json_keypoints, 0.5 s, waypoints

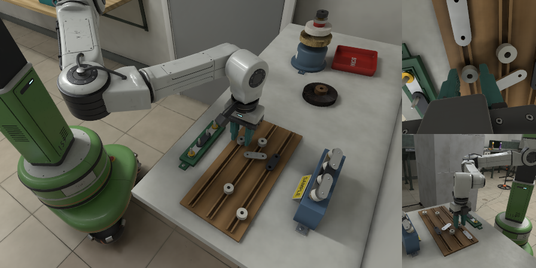R 784 -241 33, 0 0 -100, 87 -50 0, 33. Base. Camera 728 -751 593, -8 68 -73, 100 7 -5
{"arm": {"points": [783.8, -240.9, 152.9, 761.2, -228.0, 32.9, 806.9, -254.2, 33.0]}, "base": [0.0, 0.0, 0.000]}

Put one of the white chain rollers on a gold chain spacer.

{"arm": {"points": [784.0, -241.9, 150.1, 775.6, -237.2, 30.1, 793.0, -247.2, 30.2]}}
